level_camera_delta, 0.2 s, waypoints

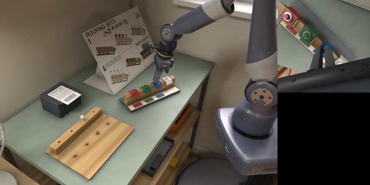R 82 589 857, -22 98 -1, -6 -1 100, 9. Base. Camera 672, 1 61 79, 100 -1 0

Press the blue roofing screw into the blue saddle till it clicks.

R500503500500500499491 B500500500
